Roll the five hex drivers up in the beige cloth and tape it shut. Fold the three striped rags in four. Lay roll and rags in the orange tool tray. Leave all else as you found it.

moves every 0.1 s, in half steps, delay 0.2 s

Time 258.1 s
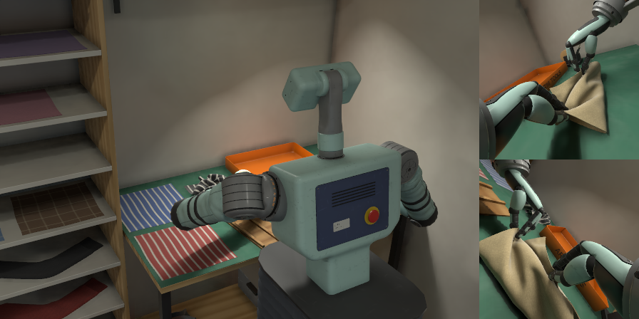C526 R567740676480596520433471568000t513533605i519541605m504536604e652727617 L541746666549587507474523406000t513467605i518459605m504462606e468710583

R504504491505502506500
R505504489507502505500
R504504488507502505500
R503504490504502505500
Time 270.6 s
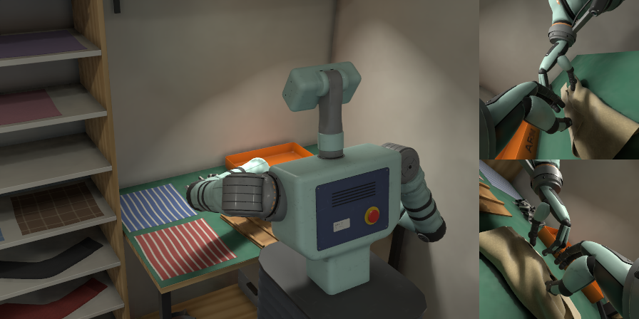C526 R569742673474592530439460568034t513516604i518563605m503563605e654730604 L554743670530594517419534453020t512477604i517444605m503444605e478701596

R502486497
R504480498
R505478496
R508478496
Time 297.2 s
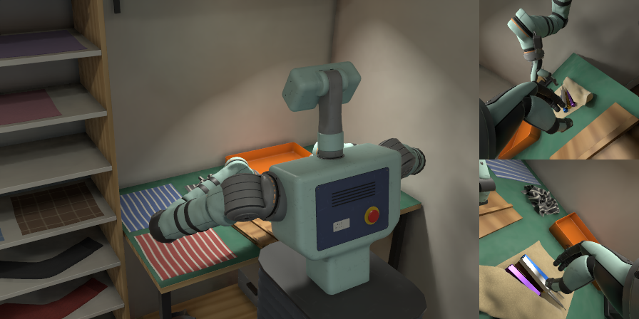C526 R560734666502600496445505583025t513521605i518558605m503558605e647697652 L528729637520597516424525440019t513476604i518445605m504444605e453709565

R486516492498508499500 L447496523503506495500t500501500i500499500m500501500
R481520492498508499500 L449500527505506493500
R480522491497508498500 L455500529505506493500m500498501
R483520490497506498500 L464500526505506496500
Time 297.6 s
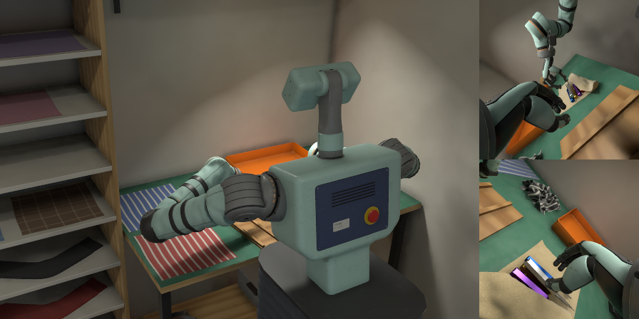C526 R557739665503600494450507586025t513521605i518558605m503558605e642702652 L516728642525595518423531444016t513474604i518446605m504445605e449707562

R485520490498506499500 L472500522504504498500
R492516494 L485498511
R498514496 L493496503501500498500
R500512497
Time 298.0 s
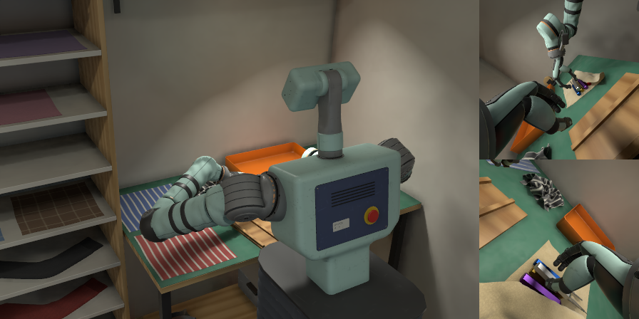C526 R554744664504600492454509588025t513521605i518558605m503558605e638706652 L510729647528594519422534448020t513477604i518445605m504444606e449706563

R500510497 L501498498
R501508498
R501504498
hold
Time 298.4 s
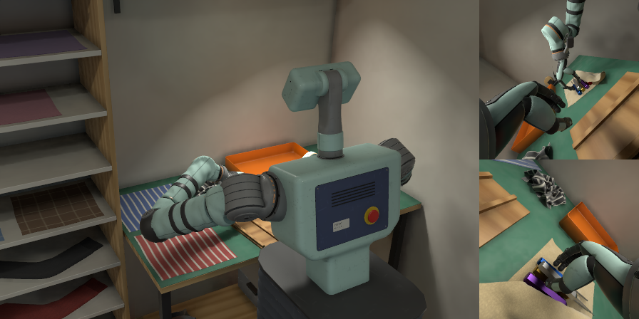C526 R554747663504600493454508588025t513521605i518558605m503558605e638707651 L510729647528594519422534448020t513477604i518445605m504444606e450707562

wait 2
Rt500506500i500496500m500495500
hold
Ri500495500m500495500
Rt500505500i500495500m500495500
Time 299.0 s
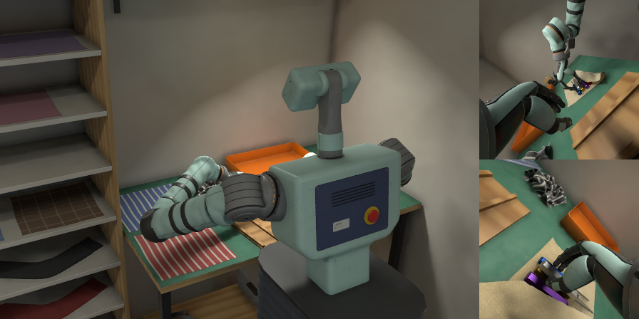C526 R554747663504600493454508588018t513524605i518556605m503555605e638708651 L510729647528594519422534447020t513477604i518445605m504444606e450707562

Rt500501500i500495500m500498500
Rt500506498i500498499m500499499
Rt501513496i499495498m500497498
Rt502517494i499493497m500496498
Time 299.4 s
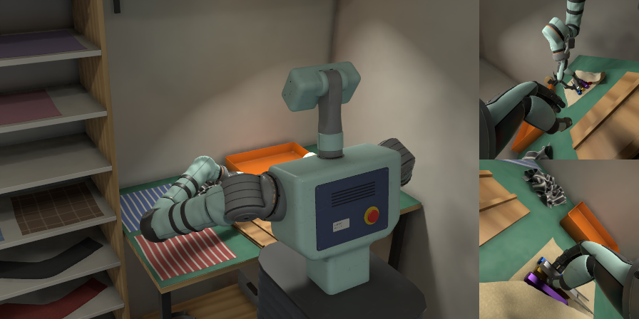C526 R554747663504600493454508588014t513525605i518552606m503553606e638708651 L510729647528594519422534447020t513477604i518445605m504444606e450707562

Ri499491497m500495498
Rt501511496i500493497
Rt500505499i500496499m500497499
hold
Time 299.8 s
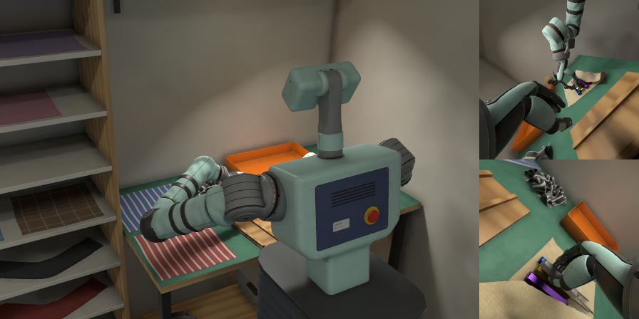C526 R554747663504600493454508588011t513529604i517552605m503553605e638708651 L510729647528594519422534447020t513477604i518445605m504444606e450707562

hold
hold
hold
hold
hold
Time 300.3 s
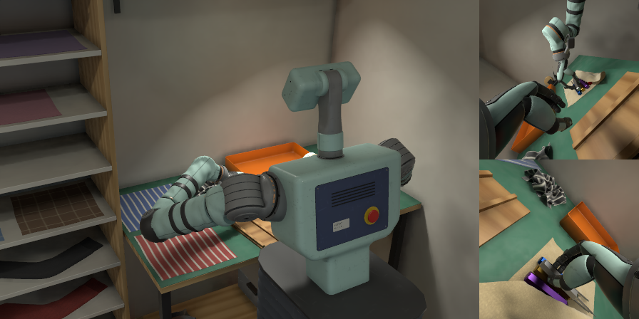C526 R554747663504600493454508588012t513527605i517552605m503552605e638708651 L510729647528594519422534447020t513477604i518445605m504444606e450707562

R501496498
R504494498
R508494496500498500500
R512496494500496500500
R517496493500494500500t500506498
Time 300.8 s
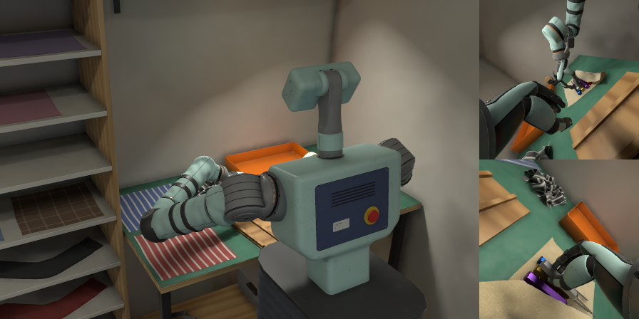C526 R555746663504600492453509588011t513528604i517552605m503552605e639707651 L510729647528594519422534447020t513477604i518445605m504444606e450707562

R519496491500494500500
R519496491500494500500
R519498491500494500500
R517500493500494500500
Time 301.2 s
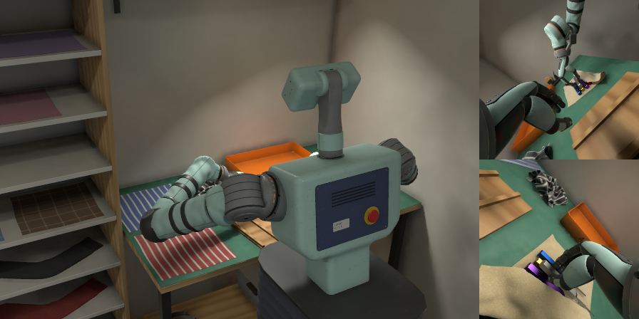C526 R558746662504600493449508586010t513529604i517552605m503552605e643705650 L510729647528594519422534447020t513477604i518445605m504444606e450707562

R512500494500496500500
R508502496
R504502498
hold
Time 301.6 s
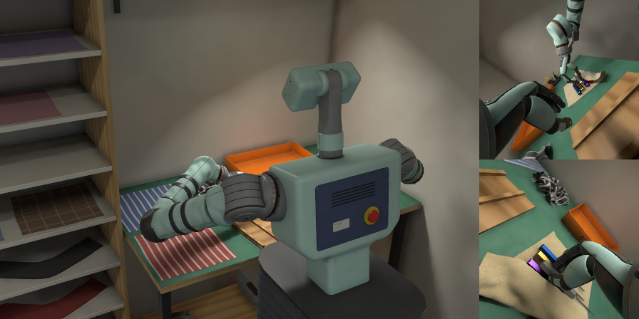C526 R561746661504600493446508584008t513530604i517551605m503552605e647704649 L510729647528594519422534447020t513477604i518445605m504444606e450707562

R501502498
hold
hold
Rt499503499i500496499m501497499
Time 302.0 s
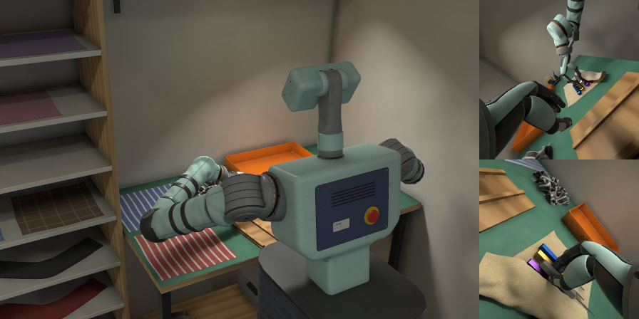C526 R561746661504600493447508584008t513530604i517551605m503552605e647704649 L510729647528594519422534447020t513477604i518445605m504444606e450707562

hold
hold
Ri500497499
hold
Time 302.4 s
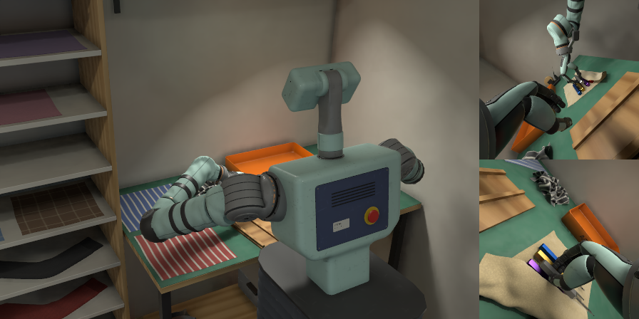C526 R561746661504600493447508584009t513530604i517551605m504551605e647704649 L510729647528594519422534447020t513477604i518445605m504444606e450707562

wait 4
R501500498
R501498498
R501496498
R501494498500498500500
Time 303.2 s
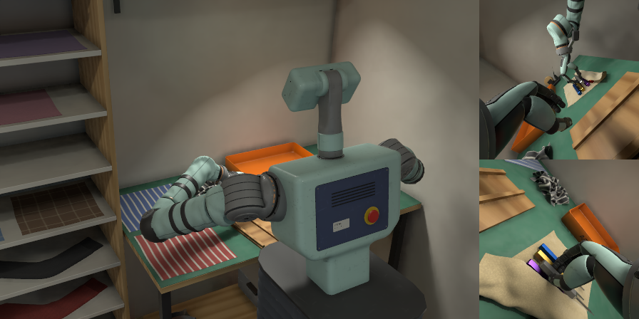C526 R561746661505600493447508584009t512530604i518551605m504551605e647704649 L510729647528594519422534447020t513477604i518445605m504444606e450707562

R500492497
R500492497500500500500t500504499
Rt501503500
hold
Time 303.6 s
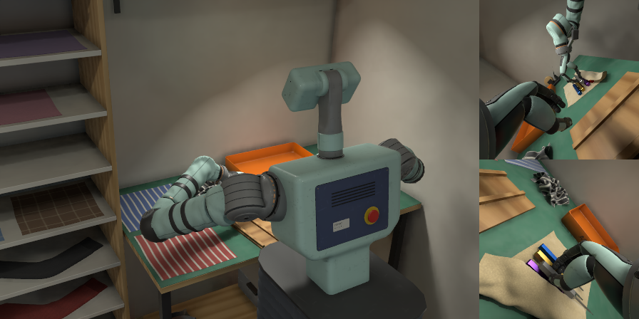C526 R561745661505600493446509584006t512531603i517550604m504550604e647703649 L510729647528594519422534447020t513477604i518445605m504444606e450707562

hold
Rt501503499i500498500
Lt500499500m500502499
L507500505498500499500t500496500i500504500m500506499
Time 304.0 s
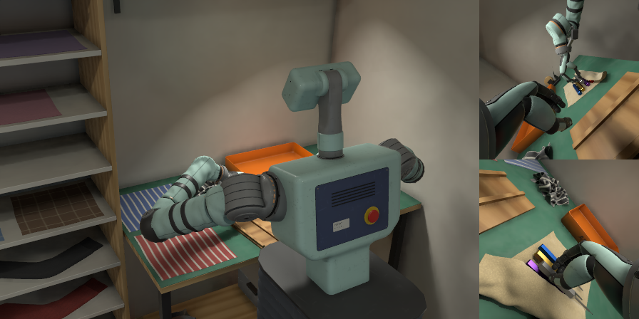C526 R561745661505600493446509584006t512531604i517549604m504550604e647703649 L510729647528594519422534447020t513477604i518445605m504444606e450707562

Ri500497499m499498500 L518502513498502496500m500505500
L534508524496504492500t500496500i500504500m500504500
L546512535494504488500t500497500i500504500m500504500
L553514543492506487500t500497500i500504500m500505500
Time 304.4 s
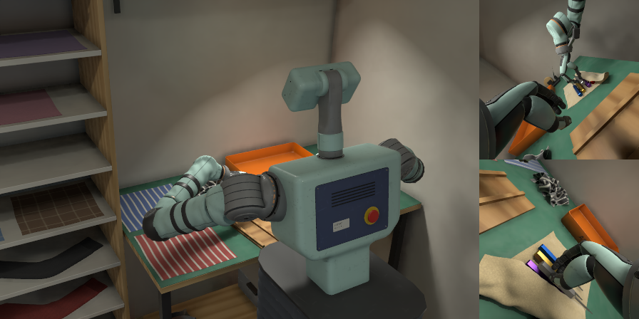C526 R561745661505600493446509584005t512532604i518549604m503549605e647703649 L514730650532593517423536448012t513473604i518448605m504449605e453708567

L556516542492506487500t500497500i500504500
Rt501504499i500499500 L556516542492506487500t500497500i500505500m500505500
L557516540492506487500t500497500i500505500m500505500
L553516535494504488500t500496500i500505500
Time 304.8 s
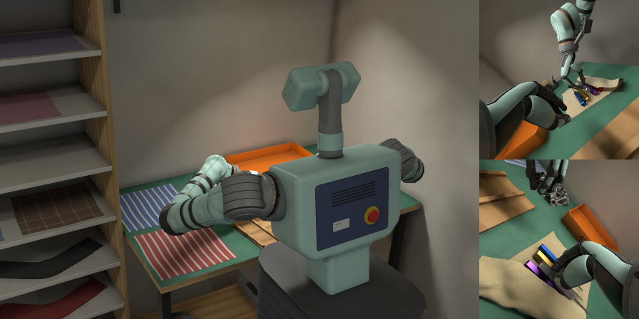C526 R561745661505600493446509584002t513533603i518547604m503549605e647703649 L526734660542590508424540449003t513470604i518453605m504455605e464710579

L548518529496504492500i500504500
L544520524495504494500t500496500
Rt500502500i500499500m501499500 L544520521495502494500t500496500
Rt499497502i500500501m500498501 L538518519496502495500t500494498i499506498m500502499
